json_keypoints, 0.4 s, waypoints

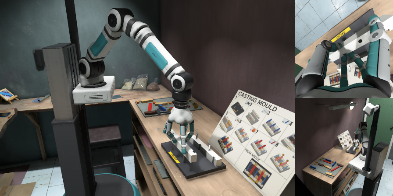R 475 -422 107, -3 -2 -100, 97 25 -3, 22, tips 0 -21 147, 90 -30 145, 10 15 146, -10 15 146, -100 -32 140. Base. Camera 295 -1234 584, 6 94 -33, 100 -7 -3
{"arm": {"points": [478.2, -420.2, 227.1, 454.5, -427.3, 107.8, 495.3, -416.8, 106.5], "thumb": [0.0, -21.1, 146.8], "index": [89.8, -29.5, 144.9], "middle": [10.0, 14.9, 146.4], "ring": [-10.2, 15.1, 146.2], "little": [-100.3, -32.3, 139.8]}, "base": [0.0, 0.0, 0.000]}

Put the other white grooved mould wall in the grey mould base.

{"arm": {"points": [477.6, -420.4, 203.4, 461.2, -425.6, 83.9, 487.3, -418.9, 83.0], "thumb": [0.0, -0.8, 135.3], "index": [89.5, -29.5, 145.1], "middle": [15.6, 0.2, 140.9], "ring": [-16.1, 1.9, 142.2], "little": [-100.1, -32.2, 140.2]}, "base": [0.1, 0.0, 0.000]}
